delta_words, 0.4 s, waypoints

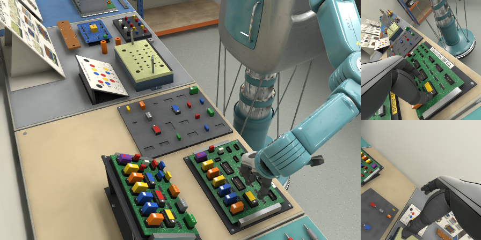R -61 387 935, 0 100 0, -91 0 -42, 96, tips 15 -12 123, 21 106 124, 4 106 125. L 192 716 549, 5 99 -12, 41 -13 -90, 22, tips 15 -21 124, 15 -72 126, 6 -43 74. Base. Camera 780, 1 67 74, 100 -1 0

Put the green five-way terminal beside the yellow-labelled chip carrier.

R right 0 L left 35 up 2 away 146 tipaway 3 tipleft 1 close 3t500498500i500502500m500500500 B500500500
